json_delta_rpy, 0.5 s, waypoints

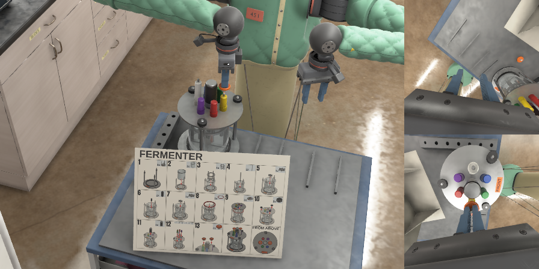R 605 -55 302, 0 0 -100, -98 -22 0, 7. L 589 212 289, 0 0 -100, 46 -89 0, 40. Base. Camera 1897 185 1304, -71 -17 -68, -25 97 2

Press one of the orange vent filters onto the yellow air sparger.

{"right": {"position": {"x": -0.5, "y": 0.0, "z": -3.4}, "rotation": {"roll": 0.0, "pitch": 0.1, "yaw": -0.3}, "grip": 0.00}, "left": {"position": {"x": -0.3, "y": 0.4, "z": 0.1}, "rotation": {"roll": 0.1, "pitch": -0.1, "yaw": -0.8}}, "base": {"forward": 0.1, "left": -0.4, "turn_left": 0.0}}
